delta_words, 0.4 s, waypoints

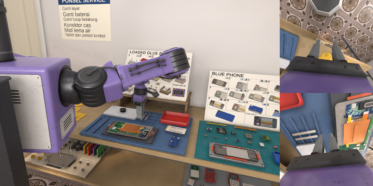R 8 460 999, 0 100 1, -32 1 -95, 20. L -452 386 852, 0 100 0, -100 0 2, 40. Camera 527, 0 32 95, 100 -1 0

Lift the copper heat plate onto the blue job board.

R left 19 down 12 near 94 tipaway 0 L away 1
